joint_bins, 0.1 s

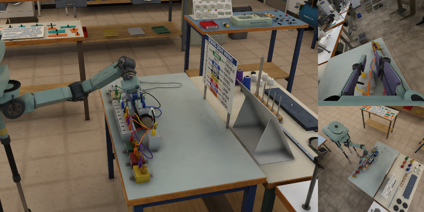R joints -32 82 49 77 -110 -82 -120, 825 -184 229, 8 -85 -52, -94 11 -33, 25. Torso joints 583. Base. Camera 692 -1669 1060, 14 86 -49, 99 -16 1

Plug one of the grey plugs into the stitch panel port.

128 128 128 128 128 128 128 54 128 131 139 128
